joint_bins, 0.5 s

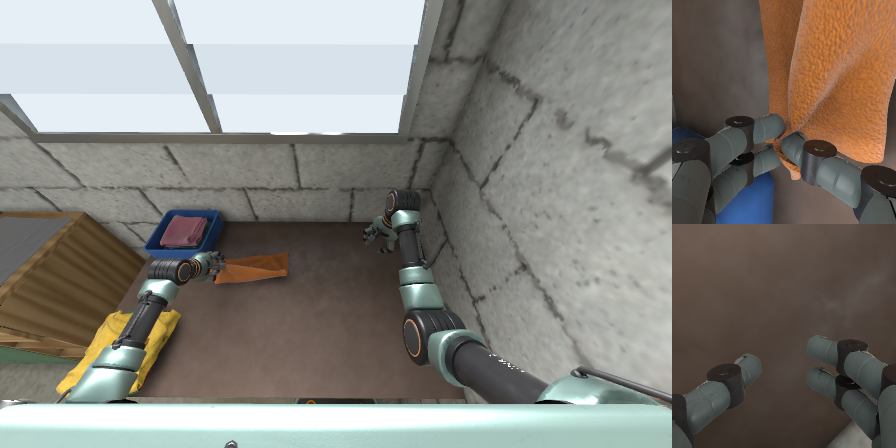R joints 27 -8 79 2 -99 -41, 578 -136 118, 10 17 -98, 70 69 19, 29, tips 0 -24 146, 12 23 147, -12 23 147. L joints -3 32 91 32 -54 1, 534 423 57, 56 0 -83, -83 1 -56, 0, tips 0 7 142, 12 -8 145, -12 -8 145. Torso joints 851. Base. Head 0 50. Camera 130 2 768, 64 0 -77, 0 -100 0

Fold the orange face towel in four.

128 128 128 128 128 128 60 128 128 128 128 128 128 128 128 128 115 136 138 130 156 136 0 128 128 128 128 128 128 128 128 128 128 128 128 128 128 128
